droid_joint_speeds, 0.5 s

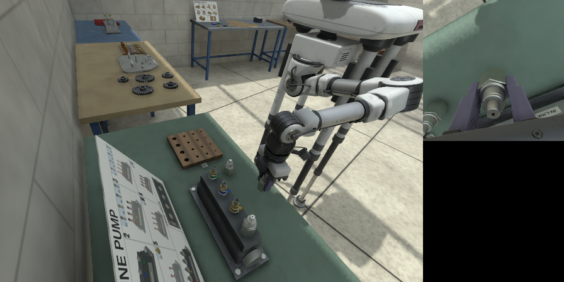R joints -84 109 96 109 73 79 -2, 652 227 93, 0 0 -100, 36 93 -1, 32. Torso joints 583. Base. Camera 1063 439 596, -49 -60 -64, -81 58 8

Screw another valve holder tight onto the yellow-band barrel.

[0.32, 0.03, -0.12, -0.55, -0.11, 0.29, -0.55, 0.82, 0.000, 0.000, 0.000, 0.000]
